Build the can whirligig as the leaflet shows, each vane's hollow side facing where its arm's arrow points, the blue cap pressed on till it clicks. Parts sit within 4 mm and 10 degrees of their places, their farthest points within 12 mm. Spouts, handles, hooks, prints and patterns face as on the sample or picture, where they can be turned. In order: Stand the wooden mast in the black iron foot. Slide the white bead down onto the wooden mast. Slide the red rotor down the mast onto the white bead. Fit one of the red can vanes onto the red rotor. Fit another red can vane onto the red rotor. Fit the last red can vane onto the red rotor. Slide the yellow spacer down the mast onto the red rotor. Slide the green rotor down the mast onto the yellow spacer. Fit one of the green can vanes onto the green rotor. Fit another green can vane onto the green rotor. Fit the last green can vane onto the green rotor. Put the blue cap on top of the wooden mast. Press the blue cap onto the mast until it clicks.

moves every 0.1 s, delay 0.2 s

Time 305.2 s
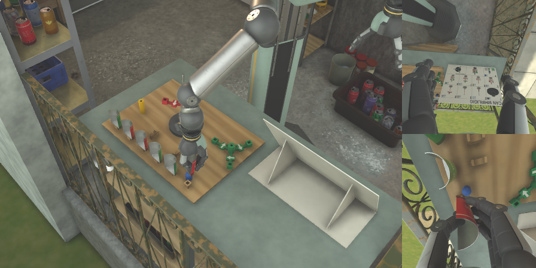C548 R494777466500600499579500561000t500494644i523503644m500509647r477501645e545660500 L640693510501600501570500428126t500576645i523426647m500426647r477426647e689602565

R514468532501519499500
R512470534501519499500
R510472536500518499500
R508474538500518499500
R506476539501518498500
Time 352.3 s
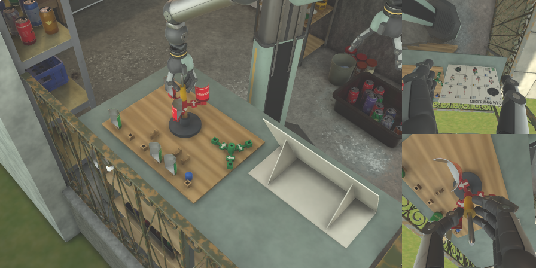C548 R484748535504600500593496537018t500481645i523515646m500517647r477513646e532632506 L640693510501600500570500428126t500576645i523426647m500426647r477426647e688602564

hold
Rt500505499
Rt500504499m500494499
R499500502m500494498
hold
Rm500495499
Rt500502500
hold
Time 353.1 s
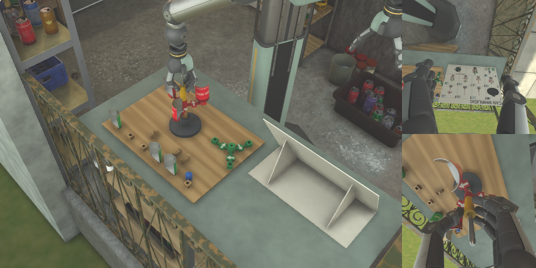C548 R484749535504600500593496537018t500482645i523515646m500518647r477513646e531632506 L640693510501600500570500428126t500576645i523426647m500426647r477426647e688602564

R501500501t500501500m500497499
Rt500500499m500499500
Rt500499500i500501500m500501500r500501500
hold
R500496502t500499500i500502500m500501500r500502500
R500490502t500498500i500502500m500501500r500502500
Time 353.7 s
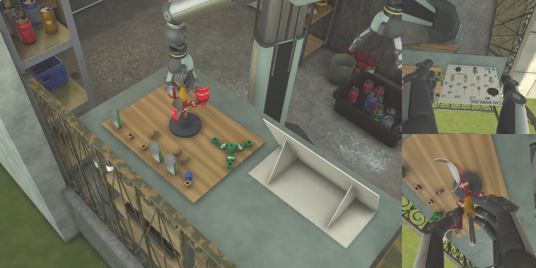C548 R484749535504600500593496537020t500481645i523515646m500519647r477514646e532632506 L640693510501600500570500428126t500576645i523426647m500426647r477426647e688602564

R501481501t500495500i500506500m500505499r500506500
R501471501t500492500i500509500m500507499r500511500
R502467500t500489500i500512500m500509499r500513500
R504469499t500488500i500512500m500510500r500513500
R512481492t500487500i500512500m500511500r500512500
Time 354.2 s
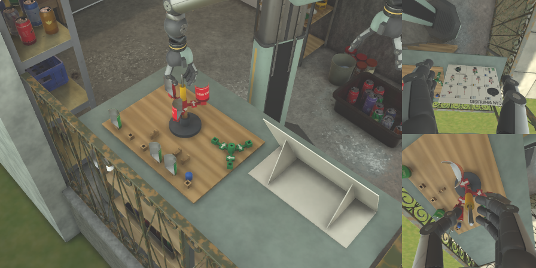C548 R484741535504600500593496537029t500477645i523521646m500523647r477520646e534628506 L640693510501600501570500428126t500576645i523426647m500426647r477426647e688602564

R525501480i500509500r500509500
R534517473500497500500
R536523471500493500500e536508493
R536524472500490501500e535510495
R535525475500488501500
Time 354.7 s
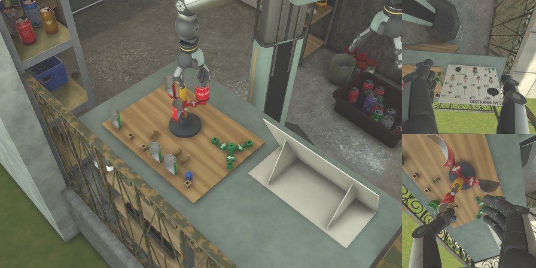C548 R493737527504600500592496539056t500462645i523536646m500536647r477536646e548624505 L640693510501600500570500428126t500576645i523426647m500426647r477426647e688602564

R535528477499487501500
R534532479499486501500
R533535482499486501500
R531538485499486501500
R529541487499486501500
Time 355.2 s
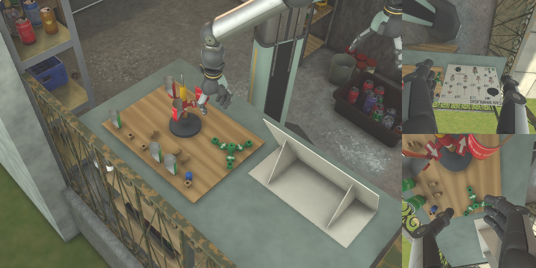C548 R512752512502600501581498559058t500461645i523537646m500537647r477537646e567632502 L640693510501600500570500428126t500576645i523426647m500426647r477426647e688602564

R527541486499486501500
R522539487499489501500e528542505 Le498501499
R518540489499494501500e530551508
R511533494499498500500e517542507
R505523498499499500500e508528505
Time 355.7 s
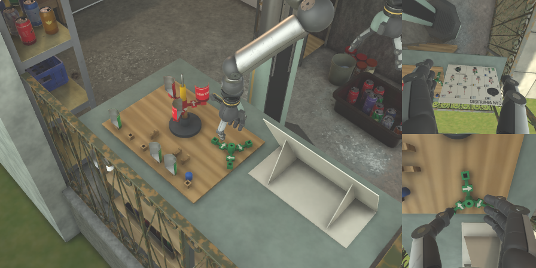C548 R528777503500600500563500578058t500461645i523537646m500537647r477537646e581651503 L640693510501600500570500428126t500576645i523426647m500426647r477426647e688602565

R501511500e503515503
R500504501e502508502
Re502503501
hold
R501498501
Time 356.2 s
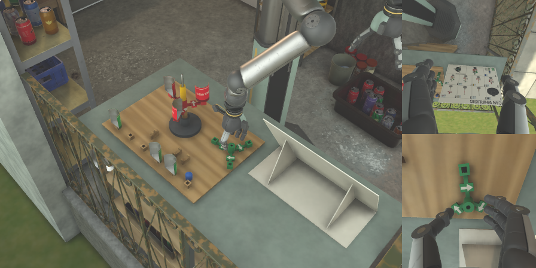C548 R530786501500600500562501579058t500461645i523537646m500537647r477537646e586665505 L640693510501600500570500428126t500576645i523426647m500426647r477426647e688602565

hold
hold
hold
R500502500t500504500i500497500m500497500r500497500
R501507499t500507500i500493500m500493500r500493500
R501510500t500510500i500490500m500490500r500490500
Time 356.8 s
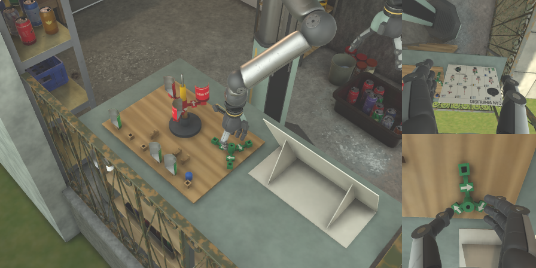C548 R530786501500600499562501579058t500461645i523537646m500537647r477536646e587665505 L640693510501600500570500428126t500576645i523426647m500426647r477426647e688602565

R501511500t500512500i500489500m500489500r500489500e501514503
R501510501t500512500i500489500m500488500r500488500e502516504
R501508501t500503500i500500501m500499500r500499500e502514504
Rt500505499i500498500m500498500r500498500e501509503
R500500501500500500500t500502500m500498500r500499500
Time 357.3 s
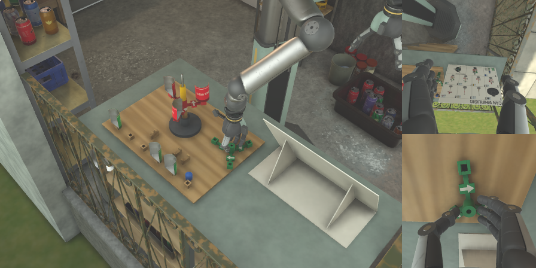C548 R531792500500600500562500579030t500475645i523523646m500523647r477523646e587671506 L640693510501600500570500428126t500576645i523426647m500426647r477426647e688602565

Rt500505500i500495500m500495500r500495500
Rt500504500i500495500m500495500
Ri500495500r500496500
Rt500503499i500500499m500498499r500500499
Rt500507497i500499499m500496498r500499499
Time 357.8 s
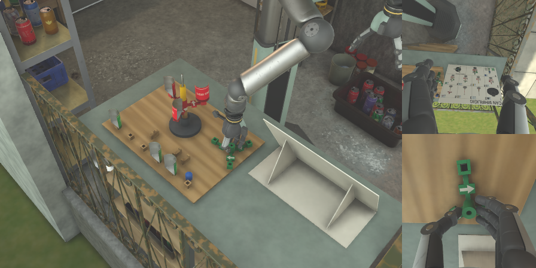C548 R530793500500600500562500579024t500479645i523520647m500520647r477519646e587673507 L640693510501600500570500428126t500576645i523426647m500426647r477426647e688602565

Rt500509497i500498499m500495498r500498499
Rm500494498
Rm500493498
Rt500508498i500497500m500491498r500497500
Rt500507498
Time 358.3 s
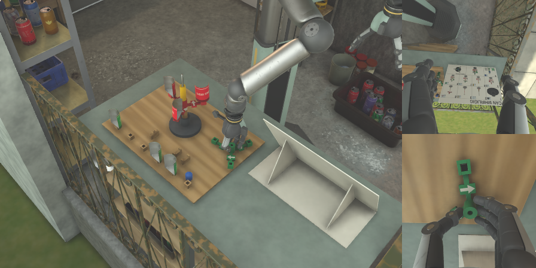C548 R530793500500600500562500579022t500482644i523517645m500521647r477517645e587673507 L640693510501600500570500428126t500576645i523426647m500426647r477426647e688602565

R501498502m500490498
R501493502t500506498m500491498
R500486501t500504499i500501500m500492498
R497475502t500503499m500493498r500501500
R495464504t500502499i500502500
R490457505r500502500
R486453507t500502500r500502501
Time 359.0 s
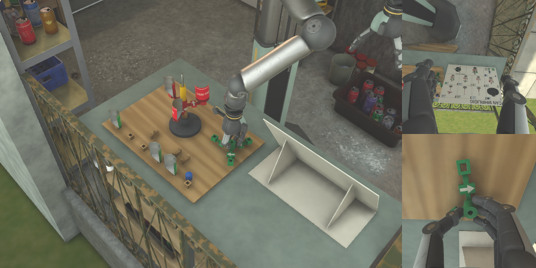C548 R530787500500600500562500579022t500482644i523515646m500522647r477515645e588669506 L640693510501600501570500428126t500576645i523426647m500426647r477426647e688602565

R484452509m500492498
R483453511500502499500t500504499r500499500
R482454512500503499500m500493498
R483455513500504500500m500494499r500499500
R483454514500505500500t500504499m500495499
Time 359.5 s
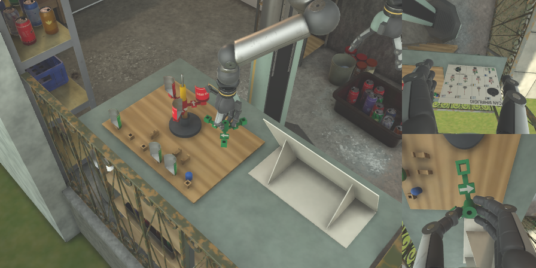C548 R523765504500600499562501578023t500480645i523517646m500520647r477517646e585653504 L640693510501600501570500428126t500576645i523426647m500426647r477426647e688602565

R483454515500505499500r500501500e482460500
R482455517500505499500t500503499e478452503
R481455519500506500500e481458506
R480458520500505500500t500502499i500501500e484471505
R478460521500505500500e479467508
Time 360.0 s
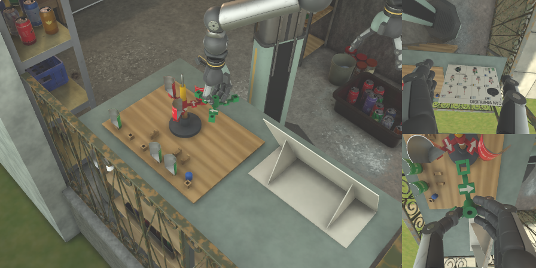C548 R513738512501600499569500572023t500480645i523517646m500521648r477516646e576633504 L640693510501600501570500428126t500576645i523426647m500426647r477426647e688602565

R474464524501505500500m500494498e472464511
R470470526501504499500t500504499e469473508
R466480528t500505499i500499500m500494498e464487504
R463490529m500494498r500499500
R467504524
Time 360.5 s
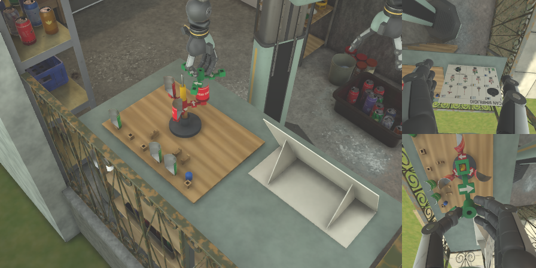C548 R499718524502600499576499565023t500480645i523518646m500520647r477517646e562615508 L640693510501600501570500428126t500576645i523426647m500426647r477426647e688602565

R475515518
R487516510500500501500t500504499m500494498
R497511504t500503499i500501500m500495498r500501500
R502505501
Rt500502499
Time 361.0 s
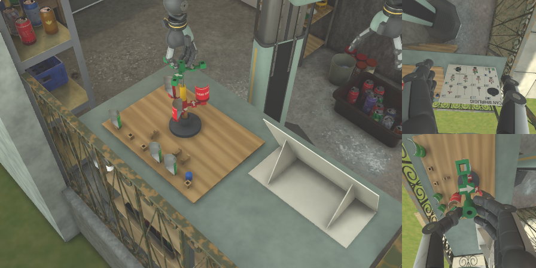C548 R484721535503600499576498565022t500480645i523517646m500520647r477516646e543617508 L639693510501600500570500428126t500576645i523426647m500426647r477426647e688603565

R501499502
Rt500503499m500494498
Rt500505498i500499500
Rm500494498r500499500
Rt500506498
